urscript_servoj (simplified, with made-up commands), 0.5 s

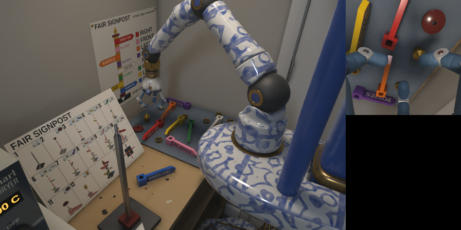R joints 24 49 13 90 -13 43 -1, 563 -134 120, 1 1 -100, 100 -8 0, 47, tips 0 -32 133, 27 16 133, -27 16 133. Torso joints 569. Base. Camera -40 668 715, 44 -71 -54, -85 -53 1
servoj([0.4224, 0.8540, 0.2262, 1.5640, -0.2335, 0.7473, -0.0215])
rq_move(171)
set_thumb([0.000, -0.032, 0.133])
set_index([0.027, 0.016, 0.133])
set_middle([-0.027, 0.016, 0.133])
set_torso([0.569])
set_base([0.000, 0.000, 0.0000])

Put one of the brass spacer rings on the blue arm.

servoj([0.4789, 1.1511, 0.0523, 1.0428, -0.0582, 0.9463, 0.3546])
rq_move(170)
